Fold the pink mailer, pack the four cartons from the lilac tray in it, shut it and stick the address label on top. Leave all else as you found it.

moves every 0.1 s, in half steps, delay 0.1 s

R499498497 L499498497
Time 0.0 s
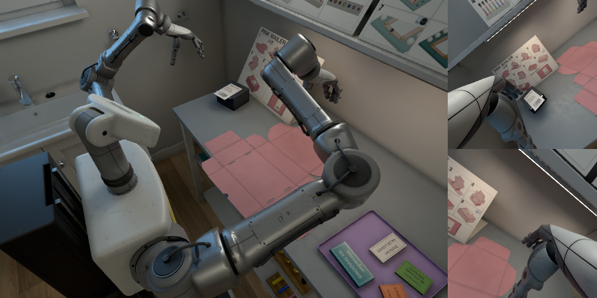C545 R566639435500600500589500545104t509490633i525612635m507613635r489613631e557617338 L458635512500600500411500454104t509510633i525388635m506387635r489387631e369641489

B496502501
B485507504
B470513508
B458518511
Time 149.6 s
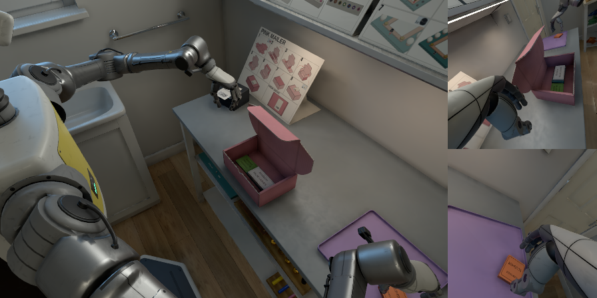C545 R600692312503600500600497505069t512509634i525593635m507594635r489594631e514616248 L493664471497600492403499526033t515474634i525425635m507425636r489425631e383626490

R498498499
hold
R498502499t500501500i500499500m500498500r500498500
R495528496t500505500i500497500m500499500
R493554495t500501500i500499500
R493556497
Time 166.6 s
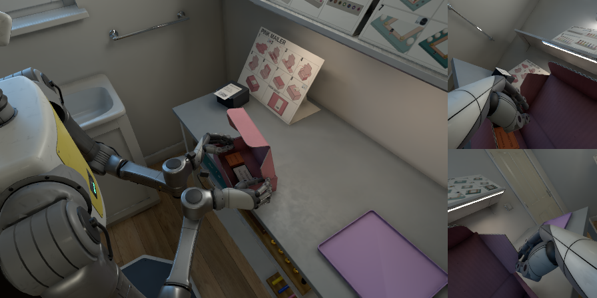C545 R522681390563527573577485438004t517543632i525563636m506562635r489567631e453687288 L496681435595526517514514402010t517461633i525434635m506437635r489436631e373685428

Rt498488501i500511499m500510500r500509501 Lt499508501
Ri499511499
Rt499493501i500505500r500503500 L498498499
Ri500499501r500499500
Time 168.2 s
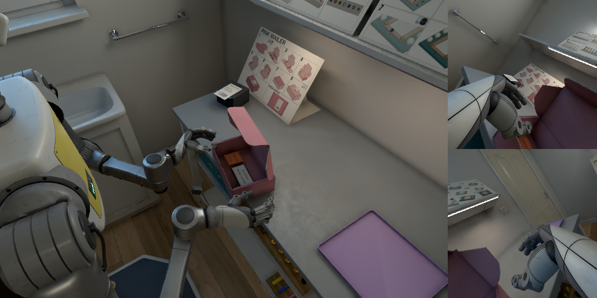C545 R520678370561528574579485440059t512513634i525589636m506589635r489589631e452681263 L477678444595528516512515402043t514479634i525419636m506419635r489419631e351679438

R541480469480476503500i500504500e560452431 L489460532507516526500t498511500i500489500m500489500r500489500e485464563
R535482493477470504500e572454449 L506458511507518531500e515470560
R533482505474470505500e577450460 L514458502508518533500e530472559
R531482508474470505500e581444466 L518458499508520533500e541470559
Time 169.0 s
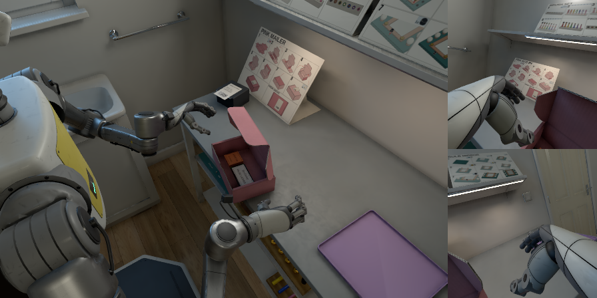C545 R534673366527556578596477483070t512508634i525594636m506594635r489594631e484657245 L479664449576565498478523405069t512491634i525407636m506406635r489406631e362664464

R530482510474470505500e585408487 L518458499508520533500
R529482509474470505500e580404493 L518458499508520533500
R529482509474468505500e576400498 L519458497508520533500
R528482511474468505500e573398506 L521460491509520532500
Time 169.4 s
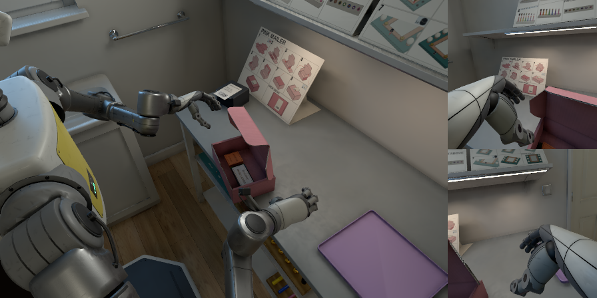C545 R540671369508570571598480509070t512508634i525594636m506594635r489594631e500638244 L483656449557582492459520411069t512491634i525407636m506406635r489406631e376653475

R530482512474470505500e569396515 L525462486509522532500
R530482512474470505500 L536466474511524530500
R529482514474468505500 L544468460515524528500
R530484516475468503500 L557476439516526524500
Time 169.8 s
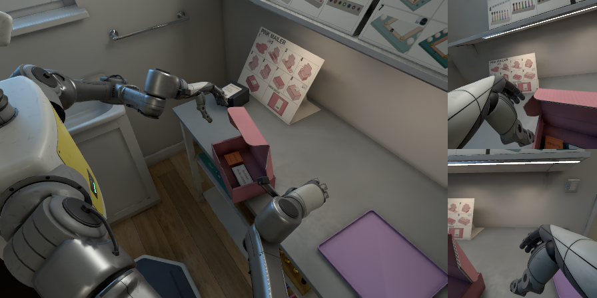C545 R546668371491582556593487534070t512508634i525594636m506594635r489594631e513617248 L489650445536593491441516421069t512491634i525407636m506406635r489406631e395642480

R529484518476468501500 L567482424518526520500e626464477
R530486523475468497500 L574486413519528518500e626464465
R529488529476468495500 L575488410519528516500e621462456
R526492536478468491500 L575488410519528516500e612462452
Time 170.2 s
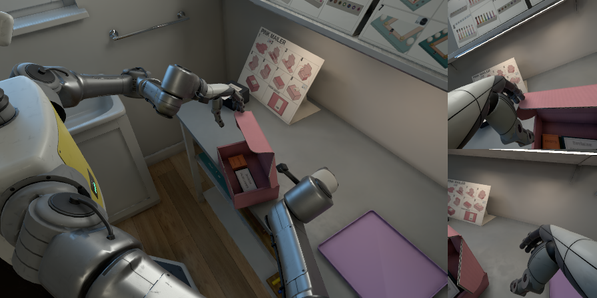C545 R552666375479590538582495557070t512508634i525594636m506594635r489594631e522600258 L503647429521598499425515436069t512491634i525406636m506406635r489406631e422635473

R523498544480468485500 L572488412517528516500m501501500e603458447
R524502548481468482500 L548490440511520509500
R522502552484468481500
R521502556487468480500 L498498499
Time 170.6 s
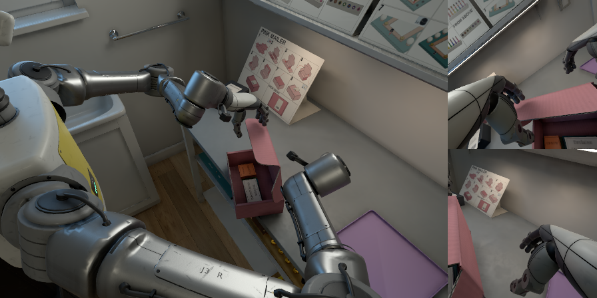C545 R558667383481596520566497575070t512508634i525594636m506594635r489594631e529592273 L515645414511599508414514451069t512492634i525406636m507406635r489406631e437629465

R521504556485468479500 L494498504498500499500
R521506554484470481500
R520508553486468481500
R508512559490466483500
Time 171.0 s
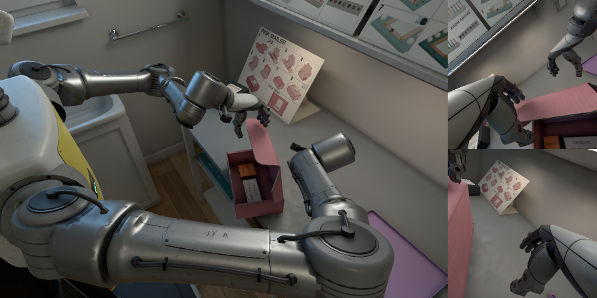C545 R564669394492599507547498588070t512508634i525594636m506594635r489594631e532588290 L515645414511599507414514451069t512492634i525406636m507406635r489406631e436629465

R494516569491464484500
R473524582494464489500e499502599
R455530590498464495500
R446532597499462497500
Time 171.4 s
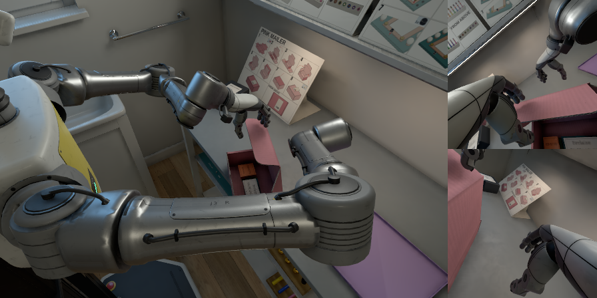C545 R562674409499600500522500598070t512508634i525594636m506594635r489594631e532588310 L515645414512599507414514451069t512492634i525406636m507406635r489406631e436629465

R444534592501462498500
R458524563501474498500
hold
R496496500
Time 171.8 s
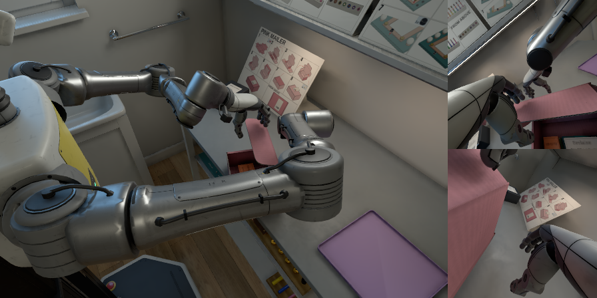C545 R553680425500600500500500600070t512508634i525594636m506594635r489594631e530594322 L515646415512599507414514451069t512492634i525406636m507406635r489406631e437629465

hold
hold
hold
R498500499
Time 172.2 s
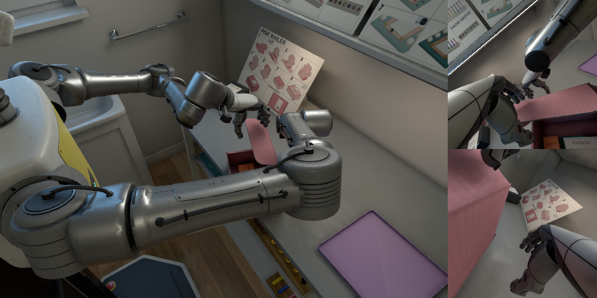C545 R553680425500600500500500600070t512508634i525594636m506594635r489594631e530594322 L515645414512599507414514451069t512492634i525406636m507406635r489406631e436629465

hold
hold
R496498499
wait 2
R520490465t500503500i500498500m500497500r500497500 L457484495t500499500i500502500m500503500r500503500e488496514
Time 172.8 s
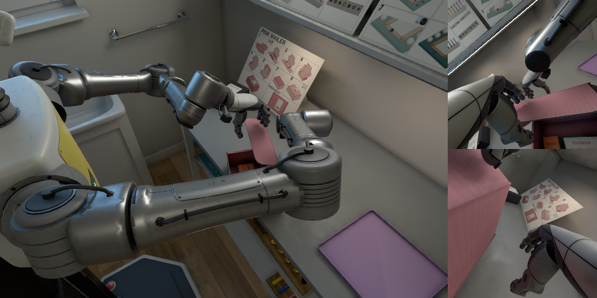C545 R553680425500600500500500600070t512508634i525594636m506594635r489594631e530594322 L515645414512599507414514451069t512492634i525406636m507406635r489406631e436629465

R545480430500504500500t501506500i500495500m500494500r500494500 L418478491500504500500t501496500i500506500m500506500r500507500e475476535
R554474409500512500500t501509500i500492500m500491500r500490500e512482432 L403504489500512500500t501493500i500509500m500509500r500510500e452490545
R550476408500520500500t502510500i500490500m500489500r500489500e510476433 L412542493500522500500t502490500i500510500m500511500r500511500e430516545
R551480411500526500500t502510500i500489500m500489500r500489500e505474433 L423572497499530502500t502490500i500511500m500511500r500511500
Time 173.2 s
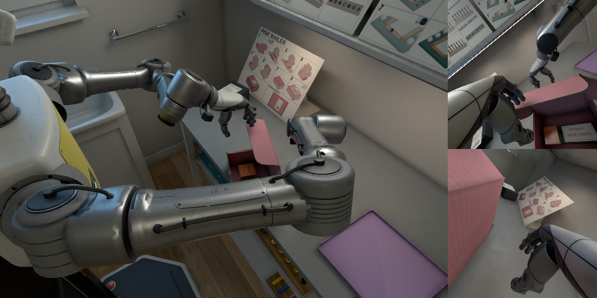C545 R562677411500600500506500600056t513515634i525588636m506587635r489587631e532590308 L500645413513599506412515456057t512487634i525413636m507414635r489414631e427628473

R551482411499530502500t502510500i500489500m500493500r500495500e503478434 L439586501500532504500t502490500i500507500m500505500r500505500
R550480412499530502500t500503500i500494500m500495500r500495500e499476437 L469596503500530506500t501492500i500505500m500505500r500504500e417550518
R547480409500530500500t500503500i500496500m500496500r500496500 L497602503497526507500t501497500i500504500m500504500r500503500
R538480412501532503500i500497499m500499499 L516604504496524509500i500502500m500501500
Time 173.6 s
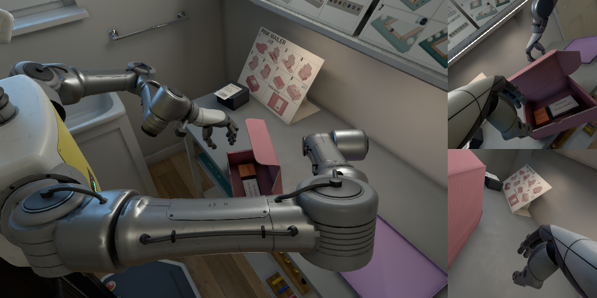C545 R573673392500600500526500596037t514524634i525576636m506577635r489578631e532584293 L491664413512599504404512476037t514475634i525423636m507423635r489422631e411638477

R527482416504532506500t501513497i499491498m500497499 L522600504497522507500t501492498i500506499m500503499
R510486426507532509500t500502500i500499500m500499500 L514588502499514504500t500499500i500501500m500501500
R497486438511532511500t500506499i500498500m500498500 L504574501t500496499i500503499e482526491
R487486447512532513500t499495501i500504501m500501501 L497566501t500502501i500498501
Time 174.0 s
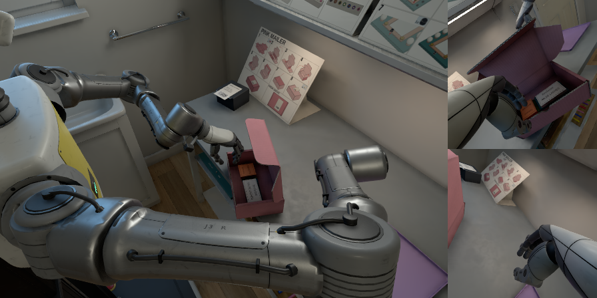C545 R578669376496600505549498587026t515530633i525571635m506574635r489575631e530583278 L494683413507600501401507488030t515472634i525427635m507425635r489425631e406643476

R482488449514532514500 L497560501i500501500m500501500r500501500
R478490452514530514500 L498538499t500497500i500504500m500505500r500504500
R477492454514530514500 L498514499t501495500i500506500
R477492454514530514500i500501500 L498500499500500500500i500505500m500505500r500504500
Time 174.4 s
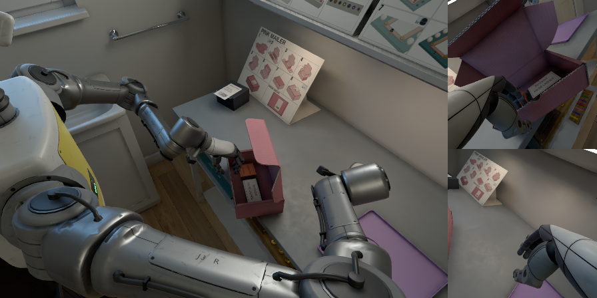C545 R575667366488598516567496574032t515527634i525574635m506575636r489575631e525586263 L494693413507600501401507488027t515471634i525429635m507428635r489427631e403647474

R476490454514530514500 Lt501496500i500505500m500505500r500504500
R476490458516530515500 Lt500497500i500505500m500505500r500504500
R474492464516530515500 Lt501497500i500505500m500505500r500504500
R473494472516528513500 Lt501497500i500505500m500505500r500504500
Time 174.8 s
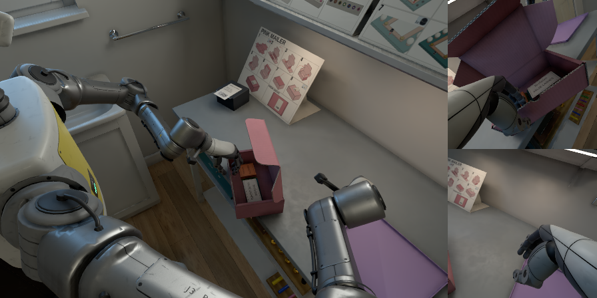C545 R570665357484594530583496556032t515527634i525575635m506575636r489575631e519589251 L494694413507600501401507488015t516466634i525435636m507434635r489432631e403647474

R471492482517528511500 Lt501496500i500506500m500505500r500504500
R471494493520528510500 Li500505500m500505500r500504500
R468494504520528508500 Lt501496500i500506500m500505500r500504500
R466496514522528504500e482550480 L501500507500490500500t501496501i500501500m500505500r500504500
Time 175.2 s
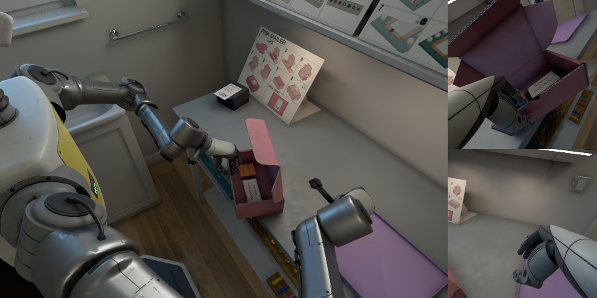C545 R565664354484588545593497537032t515527634i525575635m506575636r489575631e514596243 L494693413507600501401507488006t516462634i525441636m507440636r489437631e403647474

R463496522525528503500 L506500511500482500500t501496500i500500499m500505499r500504500
R463496528525528503500 L508498512500478500500t500499500i500501499m500501499r500505500
R464496531525528503500 L510498513500476500500t501485494i498511496m499504497r500507500
R463498533525526503500 L512498513500474500500t503471487i496519493m499508496r500505499
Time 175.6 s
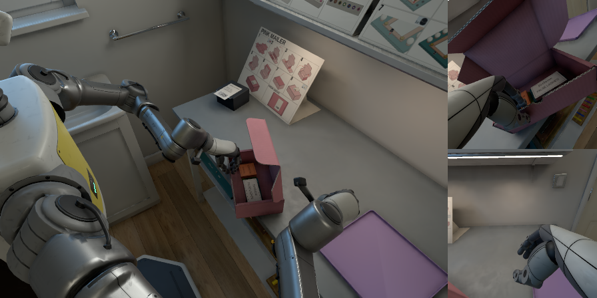C545 R558662359493579561598495517032t515527634i525575635m506575636r489575631e510609241 L496694415506600502403507476003t516461635i525443635m507443635r489441632e405650471

R461498532525526503500 L512498513501476498500t505460478i495522489m499511494r500507497
R461498532525528503500 L512498513501476498500t505461479i496519490r500509496
R463496533523528503500e487584527 L512498513500476500500t505461479m499511494r500508497e522508483
R462498534523528503500e486582535 L513498512500474500500t505461480m499511495e525508482
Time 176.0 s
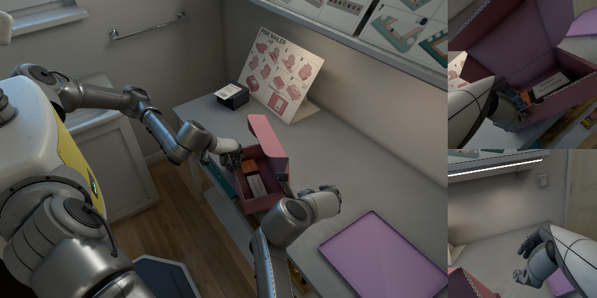C545 R551661366505567574600497496032t515527634i525575635m506575636r489575631e507626244 L499694418506600502409507459000t517459634i524448634m507444635r489442632e408653467

R464498531523526503500 L513498512503476499500t503470486i497515493m499508496r500506497
R475498520514516502500 L508498507503486499500t501489497i499505498m500502499r500501499
L501498503500494500500t500501500i501500500m500499500r500499500
R496498505 Li501500500r500499500
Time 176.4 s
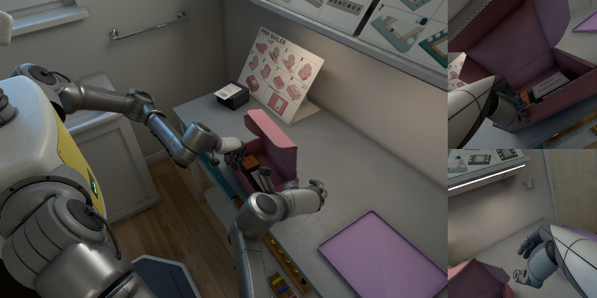C545 R547660371516557580598500481032t515527634i525575635m506575636r489575631e504637248 L501693420506600504415507448000t517460634i524447635m507444635r489442632e411654464

Lt500500499i500499499m500499499r500498500
Lt500500499m500499499
Lt500502499i500497499m500497499r500497500
Lt499506500i500490500m500492500r500493500
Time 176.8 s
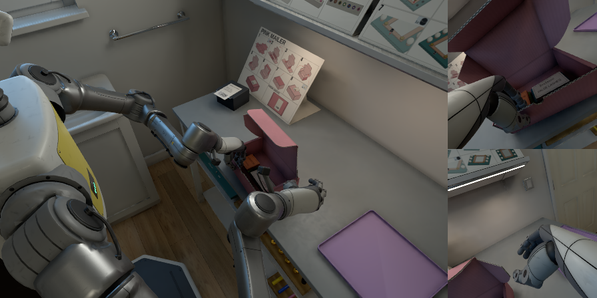C545 R547660371516557580598500481032t515527634i525575635m506575636r489575631e504637249 L501694420506600503415507447003t516462634i524445634m507442634r489440632e411654464

Lt499509500i500486501m500489501r500491500
Lt498510500i500485501m499488501r500490499
Lt499508500i501489501m499490501r500490500
Lt499504500
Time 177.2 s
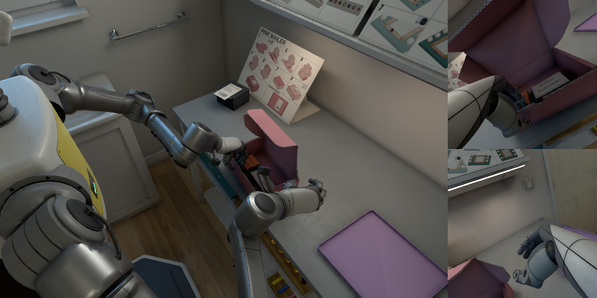C545 R547660371516557580598500481032t515527634i525575635m506575636r489575631e504637249 L501694420506600503415507447026t515472634i524430635m507430635r489430631e411654464

Lt500501500
Li500499500r500499500
Lm500499500
hold
L497492501
L497454503
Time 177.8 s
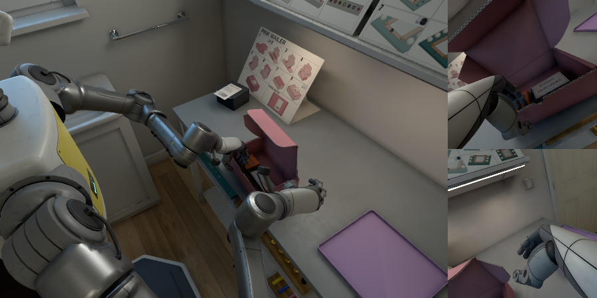C545 R547660371516558580598500481032t515527634i525575635m506575636r489575631e504637249 L501693420506600503415507447033t515474634i525426635m506425635r489424632e411654464

L495418507499500497500e514472519
L484416519492492493500e494476526
L469438533483482489500e466494525
L463456539480474485500e449508520
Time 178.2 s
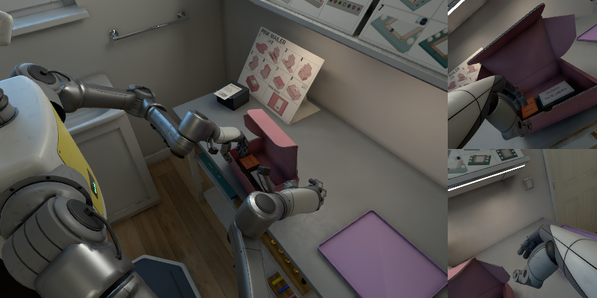C545 R547661371515557580598500481032t515527634i525575635m506575636r489575631e504637249 L500679422509600500418508444033t515474634i525426635m506425635r489424632e409650469

L460468540480472485500
L460472540480472485500
L463474539478474485500
L465474538481474484500
